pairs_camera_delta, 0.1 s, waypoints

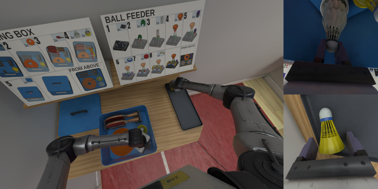R 284 -71 918, 6 4 100, 26 96 -6, 74. L 31 313 644, 36 56 74, 53 -78 34, 25. Base. Head -21 67. Camera 1655, 0 -40 -92

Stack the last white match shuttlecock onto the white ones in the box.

R: position x=+0 y=+0 z=-1 rotation rx=+0.1 ry=-0.2 rz=+0.8 grip=-3 | L: position x=+0 y=+4 z=+9 rotation rx=-0.2 ry=+0.0 rz=+0.0 grip=+11 | base forward=+1 left=+0 turn_left=+0.0 | head pan=-0.3 tilt=+0.0
